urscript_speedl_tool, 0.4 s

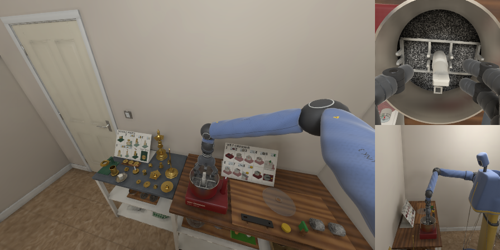R 118 726 577, 0 100 -1, -96 0 26, 68, tips 0 -46 177, 15 45 178, -15 44 178. Base. Camera 1759, 0 50 87, 100 0 0

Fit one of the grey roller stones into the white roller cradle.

speedl(in_tool([0.001, -0.023, -0.125, 0.01, 0.01, -0.03]), a=5)
rq_move(140)
set_thumb([0.000, 0.000, 0.000])
set_index([0.000, 0.000, 0.000])
set_middle([0.000, 0.000, 0.000])
set_base([0.000, 0.000, 0.000])
